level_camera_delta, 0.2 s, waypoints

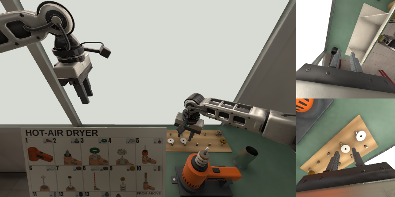R 176 494 347, 1 100 0, -89 0 45, 39. L -198 228 311, 0 100 0, 8 0 -100, 28. Base. Head 9 37. Camera 1359, 0 61 80, 100 0 0

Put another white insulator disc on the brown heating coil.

R500526500500500500500 L500501500500500499500 B500500500
